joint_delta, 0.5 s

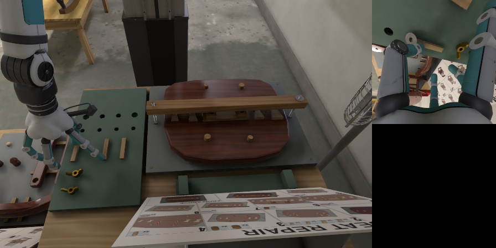R joints 23 60 92 -6 16 15, 611 -246 891, 18 -11 -98, 83 -52 21, 72, tips 0 -44 147, 111 -36 131, 26 36 147, -26 36 147, -113 -36 129. Torso joints 868. Base. Camera 958 70 1435, -61 4 -79, 6 100 1

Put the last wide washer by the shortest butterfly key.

R501496522493483506499t500500500i503499497m500500500r500500500l501500500 B500500500
